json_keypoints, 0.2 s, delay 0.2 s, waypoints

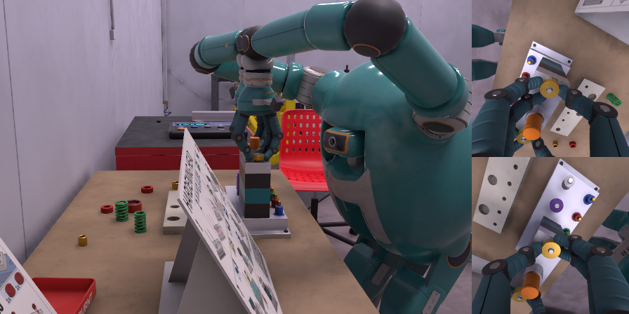R 364 -68 182, -1 -1 -100, -97 -23 1, 16, tips 0 -18 144, 12 12 145, -12 17 146. L 401 35 182, -1 -1 -100, 100 4 -1, 16, tips 0 18 144, 12 -18 146, -12 -12 145. Base. Camera 875 961 414, -41 -89 -22, -91 41 1
{"right": {"points": [365.2, -67.0, 302.3, 381.5, -63.6, 182.2, 346.8, -71.8, 182.5], "thumb": [0.0, -18.1, 143.9], "index": [11.5, 12.4, 144.5], "middle": [-11.5, 17.1, 145.9]}, "left": {"points": [401.9, 35.8, 302.0, 419.0, 35.7, 181.9, 383.3, 34.5, 182.2], "thumb": [0.0, 17.9, 144.4], "index": [11.5, -17.9, 146.0], "middle": [-11.5, -12.1, 144.7]}, "base": [0.0, 0.0, 0.000]}

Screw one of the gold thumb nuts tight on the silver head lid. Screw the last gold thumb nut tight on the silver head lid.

{"right": {"points": [365.2, -66.7, 302.3, 374.4, -66.4, 182.2, 353.8, -69.0, 182.5], "thumb": [0.0, 10.9, 128.9], "index": [11.5, -3.8, 137.5], "middle": [-11.5, -9.3, 133.7]}, "left": {"points": [402.0, 36.0, 302.0, 411.4, 34.4, 182.0, 390.9, 35.8, 182.1], "thumb": [0.0, -6.1, 133.4], "index": [11.5, 3.1, 138.1], "middle": [-11.5, -0.1, 139.7]}, "base": [-0.1, 0.4, 0.000]}
